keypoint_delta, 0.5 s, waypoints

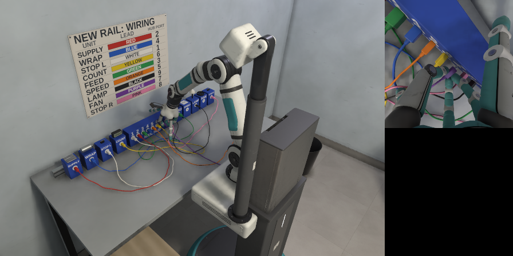R -148 905 1347, -29 93 22, 78 9 62, 11, tips 0 -13 147, 108 -35 134, 7 11 147, -8 12 147, -106 -35 135. Base. Camera 969, 0 57 82, 100 -1 0

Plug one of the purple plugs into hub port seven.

R506499502507503494487501483t500504497i500500500m500498498r502497499l499499498 B500500500
